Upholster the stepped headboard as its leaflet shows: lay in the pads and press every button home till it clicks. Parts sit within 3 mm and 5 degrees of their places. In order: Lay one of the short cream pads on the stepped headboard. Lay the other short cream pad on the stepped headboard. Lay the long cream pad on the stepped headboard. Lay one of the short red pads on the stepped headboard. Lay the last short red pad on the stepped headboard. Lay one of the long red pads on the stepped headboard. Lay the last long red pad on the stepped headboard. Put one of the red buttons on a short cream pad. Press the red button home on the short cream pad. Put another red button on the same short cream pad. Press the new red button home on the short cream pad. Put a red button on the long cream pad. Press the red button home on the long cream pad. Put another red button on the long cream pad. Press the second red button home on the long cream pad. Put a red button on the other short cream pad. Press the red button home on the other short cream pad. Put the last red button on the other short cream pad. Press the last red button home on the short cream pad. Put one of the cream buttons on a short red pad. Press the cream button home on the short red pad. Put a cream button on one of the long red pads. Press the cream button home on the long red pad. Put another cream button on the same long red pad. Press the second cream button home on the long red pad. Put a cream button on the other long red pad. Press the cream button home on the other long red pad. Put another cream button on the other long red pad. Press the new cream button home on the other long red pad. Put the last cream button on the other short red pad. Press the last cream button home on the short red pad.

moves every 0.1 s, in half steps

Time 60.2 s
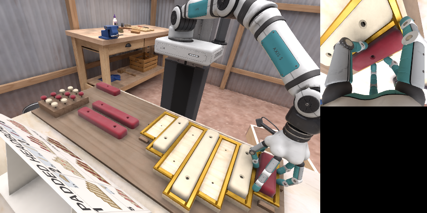C532 R595604332500600500584500446057t500464646i590471645m522530646r479529646l410471645e562495417

R498492504t500495501m502502500r498502500
R498482504t500494501
R491460508500502500500m501501500r499501500
R480444517500504500500t500494501i503499499m501501500r499501500l497499499
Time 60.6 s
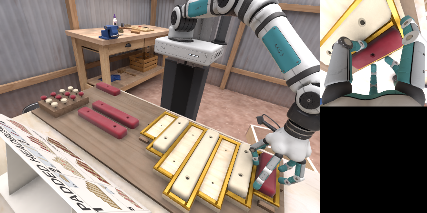C532 R595602332500600500584500446062t500461646i591471644m524532646r477531646l409470644e561491418

R455452538500512500500i511497494r499501500l488496493
R431470558500520500500t500501500i513496492m500501500l487496492
R417484567500522500500i513496491r499501500l487496491
R414494569500524500500i511496492l489496491
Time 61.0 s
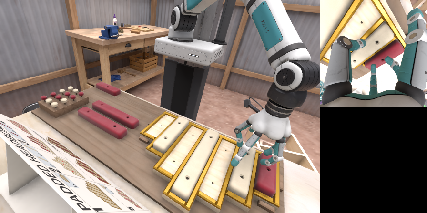C532 R581593343500600499576499435066t500458647i603467637m524532646r476532646l396466637e554472424

R415498571501524502500i508497494l492497493
R416498570501524502500t500501500i506498495l495498495
R416498570500524500500
R414498569502522499500l498500499
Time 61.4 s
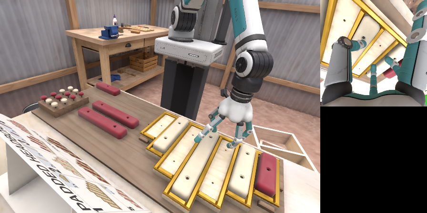C532 R564593356500600499565499424066t500459647i611464630m524533646r476533646l389464630e546459431

R414498569503522501500
R415498568501524502500
R416498570501524502500
R415498571500524500500
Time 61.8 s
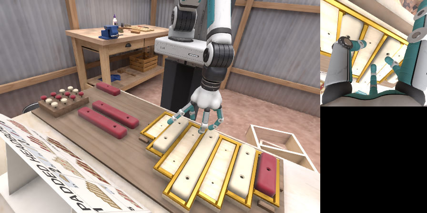C532 R543593373500600500548500412065t500459647i612463629m524533646r476533646l387464629e537451438

R414498569500524500500
R415498568501522502500
R415500568501522502500
R414500569501524502500
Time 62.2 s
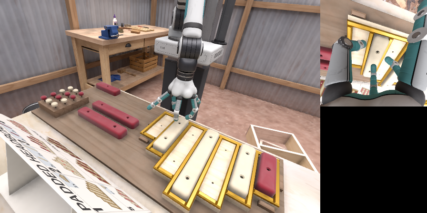C532 R524593389500600499531499405065t500459647i613463629m524533646r476533646l387464629e527445445

R415498568501524502500
R416498570500524500500
R415500568500524500500
R414500569501524502500
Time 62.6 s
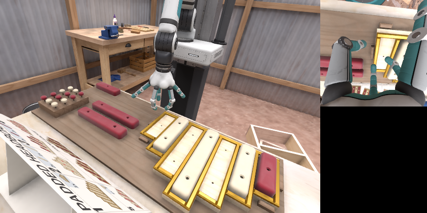C532 R505593404500600499513499401065t500459647i613463629m524533646r476533646l387464629e518441452

R414500569501522502500
R415498568501522502500
R415498568501524502500
R414500569501524502500
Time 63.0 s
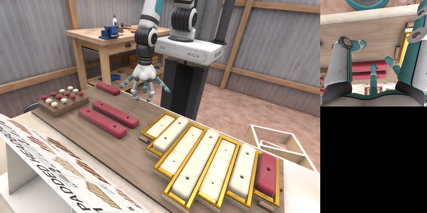C532 R486593419500600499495499400065t500459647i613463629m524533646r476533646l387464629e509440459

R414500569503524501500
R413500568503524501500
R413500568501522502500
R414500569501522502500
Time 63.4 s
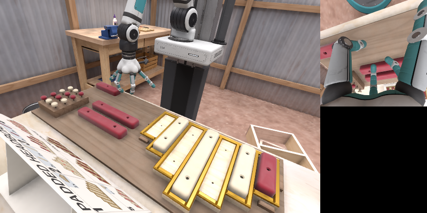C532 R467593434500600500477500403065t500459647i613463629m524533646r476533646l387464629e500440467

R414500566501524502500
R413500568501524502500
R413500568501524502500
R414502566501524502500
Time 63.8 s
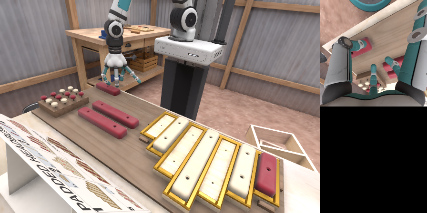C532 R451593447500600499461499408065t500459647i613463629m524533646r476533646l387464629e491441474

R422510559503520501500
R432518550503516501500
R455522533501512502500
R477522517
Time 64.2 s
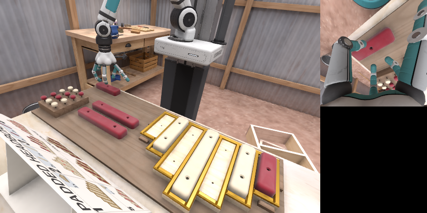C532 R435596460500600500448500414065t500459647i613463629m524533646r476533646l387464629e482446478

R490514506500502500500
hold
hold
hold
hold
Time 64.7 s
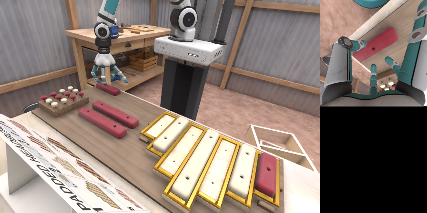C532 R433598461500600500447500415065t500459647i613463629m524533646r476533646l387464629e480447478

R499502498
R499504498
hold
hold
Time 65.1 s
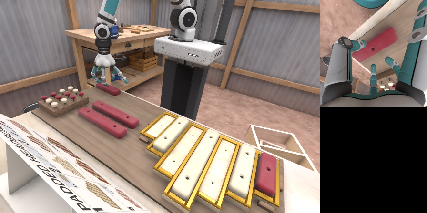C532 R434599461500600500447500415065t500459647i613463629m524533646r476533646l387464629e480447478

hold
R498520501
R497538499
R497540499
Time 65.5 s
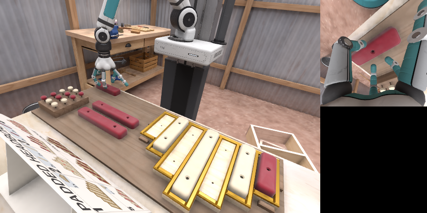C532 R433603461500600500447500415065t500459647i613463629m524533646r476533646l387464629e477450477

R498534501
R499524503
R498514501
hold
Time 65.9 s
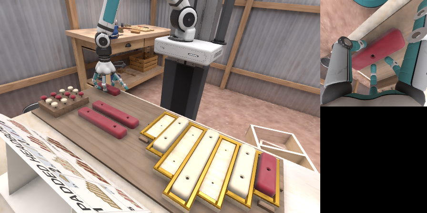C532 R433608461500600500447500415065t500459647i613463629m524533646r476533646l387464629e473453476

R500502500
Rt500502500m499499500r501500500
Rt500505500m497497500r503497500
Rt500505500
Rt500505500m497496500r502497500
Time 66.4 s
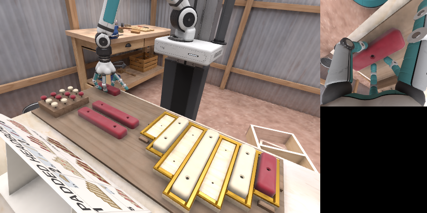C532 R433608460500600500447500415059t500463647i613463629m522530646r478531646l387464629e473454475

Rt500504500m498496500r502497500
Rm498497500r502497500
Rt500501500m500499500r500499501
Rt500504498i499500501m498497499r501498499l501500501
Rt500508497i496501504m496495498r503496498l503501503
Rt500510496i494502505m495493497r504494497l506502506
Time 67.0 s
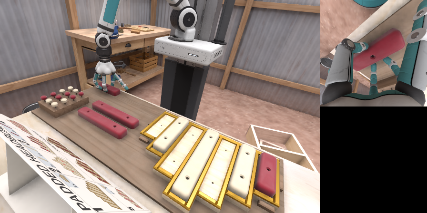C532 R433608460500600500447500415053t500466646i612464630m520529647r479529646l388464630e473453476

Ri493502506l507502506
Rt500509497i494502505m496492497r504494498l507502506
Ri494502505l506502505
Ri494502505l506502504
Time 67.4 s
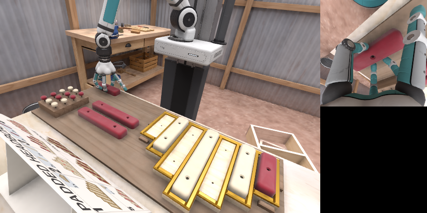C532 R433608460500600500447500415052t500467646i604466637m520528646r480528646l396466637e473454475

hold
R498496501
R498478501r503494498l505501503
R500458500l506502504
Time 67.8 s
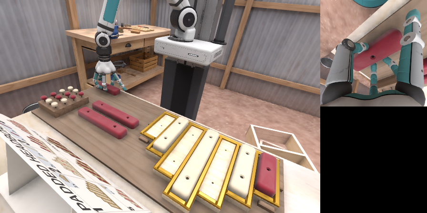C532 R433608460500600500447500415052t500467646i600467640m520528646r480528646l401468640e474452476

R505442497500496500500
R513436487500490500500
R533448467500480500500
R552468448500470500500
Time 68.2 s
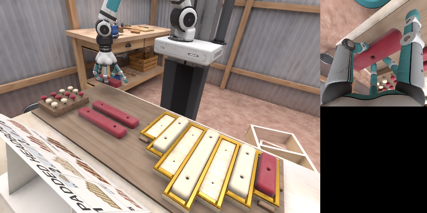C532 R437594457500600500454500411052t500467646i600467640m520528646r480528646l406470644e485444477

R561486440500464500500
R560496438500464500500
R559500441499464498500
R559500441499464498500
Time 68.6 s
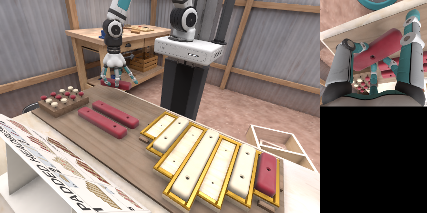C532 R452592443499600500480500402052t500467646i600467640m520528646r480528646l406470644e493441471

R559500441499464498500
R559500441499464498500
R561500442499464498500
R561500442499464498500
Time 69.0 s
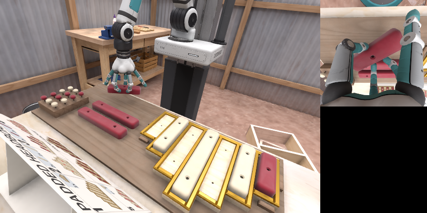C532 R465592429499600500508500400052t500467646i600467640m520528646r480528646l406470644e500440465

R559500441499464498500
R559500441499466498500
R561498440500466500500
R561498440500464500500
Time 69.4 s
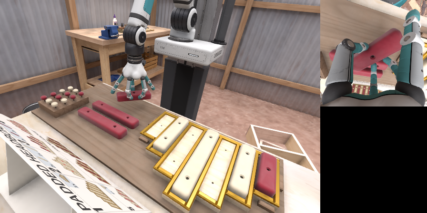C532 R479592416499600501535501406052t500467646i600467640m520528646r480528646l406470644e506441458

R559500441499464498500
R561500442499464498500
R561498442499464498500
R561498442499464498500
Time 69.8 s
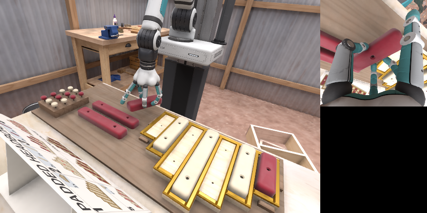C532 R493592402499600501560501420052t500467646i600467640m520528646r480528646l406470644e513443452

R559500441499464498500
R558502442499466498500
R552504448499468498500
R546508457499472498500
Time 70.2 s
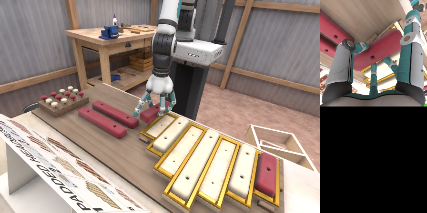C532 R506593389499600501579501438052t500467646i600467640m520528646r480528646l406470644e519446445

R531514471499482498500m497492497
R516518485499490498500
R506510494
hold
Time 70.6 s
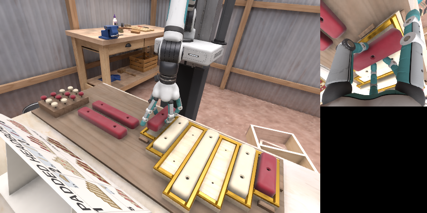C532 R511596384500600501584500446052t500466646i600467640m520528646r480528646l406470644e521449441

R499498503
hold
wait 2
R499496503
hold
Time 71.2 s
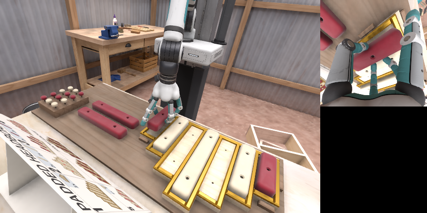C532 R511596385500600500584500446052t500466646i600467640m520528646r480528646l406470644e521449441

Rr502493498
R499498503
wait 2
R499508503
R498518504
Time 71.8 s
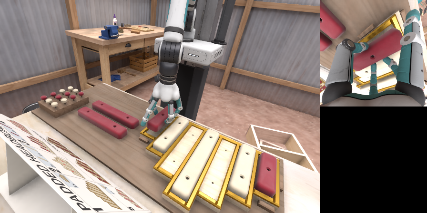C532 R511597385500600500584500446052t500466646i600467640m520528646r480528646l406470644e521449440

R499520503
R498520501
R498518501498500501500
R499514503
